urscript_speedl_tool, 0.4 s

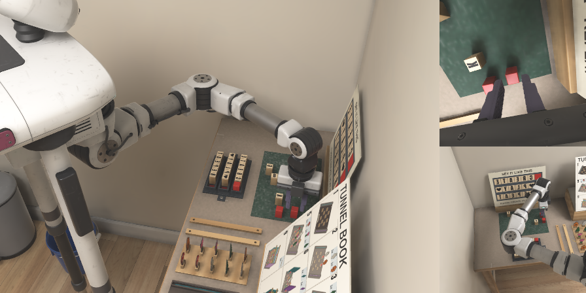R 207 915 830, 0 100 0, 96 0 -28, 28. Base. Camera 966, 0 65 76, 100 0 0

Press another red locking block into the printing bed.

speedl(in_tool([0.000, -0.001, 0.043, 0.00, 0.00, -0.02]), a=5)
rq_move(236)
set_base([0.000, 0.000, 0.000])
